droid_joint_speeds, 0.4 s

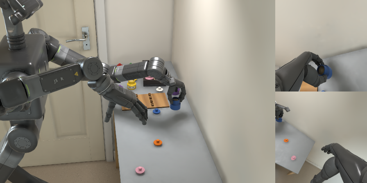R joints 3 119 15 124 98 -58 44, 383 -328 338, 0 0 -100, 100 0 0, 96, tips 15 -12 123, 21 106 124, 4 106 125, -13 107 122, -28 104 102. L joints 54 3 -32 69 0 -91 51, 634 117 102, 0 -1 -100, -90 -43 0, 31, tips 15 -24 124, 24 -70 125, 6 -71 125, -10 -42 57, -22 -41 52. Torso joints 346. Base. Camera 360 -1267 1030, 6 84 -53, 100 -7 -1

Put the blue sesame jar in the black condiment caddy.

[0.00, 0.00, 0.00, 0.00, 0.00, 0.00, 0.00, 0.00, 0.000, 0.000, 0.000, 0.000, 0.000, 0.000, 0.000, 0.000, 0.000, 0.000, 0.000, 0.000, 0.000, 0.000, 0.000, 0.01, 0.43, 0.12, 0.30, 0.31, -0.11, -0.22, 0.84, 0.000, -0.004, -0.002, 0.000, 0.003, -0.001, 0.000, 0.003, -0.001, 0.000, -0.003, -0.002, -0.001, -0.002, -0.002, 0.000, 0.000, 0.000, 0.000]
